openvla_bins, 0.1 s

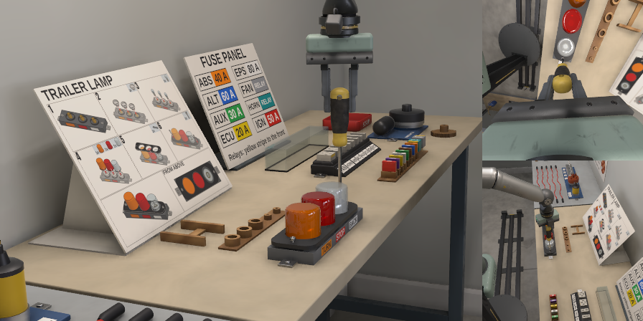R 170 -96 1340, 3 97 23, -99 0 13, 31. Camera 425, -4 -97 -23

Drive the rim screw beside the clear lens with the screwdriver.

128 128 128 129 168 137 53
